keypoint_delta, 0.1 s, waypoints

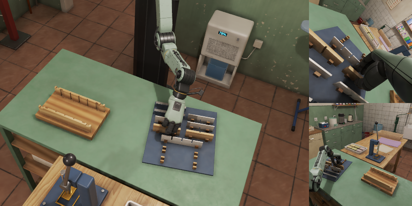R 169 1269 903, -20 98 4, -17 0 -99, 22, tips 19 35 149, 30 76 150, 8 77 150, -13 49 80. Base. Camera 1333, 6 77 63, 100 -7 0

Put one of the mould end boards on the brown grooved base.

R500510500501501504499501496t500499500m500500500r500500500 B501500500
